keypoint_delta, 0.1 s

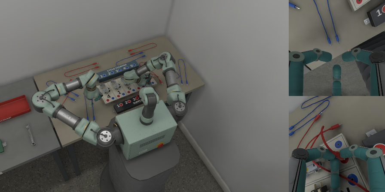R 209 1486 1178, 66 64 40, -25 69 -68, 9, tips 0 -12 131, 14 7 133, -10 1 130. L -172 1353 881, 0 100 0, 90 0 44, 23, tips 0 20 132, 17 -10 132, -17 -10 132. Base. Camera 1540, 9 81 57, 99 -11 0

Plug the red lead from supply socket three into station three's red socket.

R500494502482531481484515490t500505498i489495493m506501497 L500500500503500502495500498t500500500i500500500m500500500 B500500500
